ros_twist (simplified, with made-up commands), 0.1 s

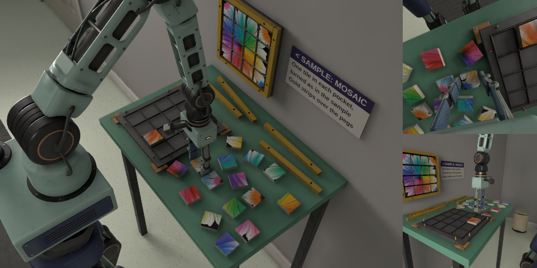R 400 -5 28, 1 0 -100, 10 99 0, 54. Base. Camera -58 -628 1035, 39 53 -75, 80 -60 0

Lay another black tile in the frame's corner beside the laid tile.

twist: {linear: {x: 0.000, y: 0.000, z: 0.000}, angular: {x: 0.00, y: 0.00, z: 0.00}}
gripper: {position: 0.014}
cmd_vel: {linear: {x: 0.000, y: 0.000}, angular: {z: 0.00}}
